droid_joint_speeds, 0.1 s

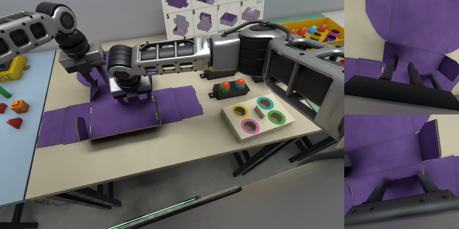R joints 70 12 -92 82 56 -78 78, 488 -8 17, 27 -2 -96, -6 -100 0, 80. L joints 80 17 -92 57 89 -77 37, 559 92 63, 0 -11 -99, -6 -99 11, 35. Torso joints 418. Base. Head -17 57. Camera 104 -21 477, 52 -16 -84, -30 -96 0

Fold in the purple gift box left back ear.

[0.00, 0.00, 0.00, 0.00, 0.00, 0.00, 0.00, 0.27, -0.32, 0.09, 0.24, -0.17, 0.20, 0.33, -0.40, 0.73, 0.000, 0.000, 0.000, 0.00, 0.00, 0.00]
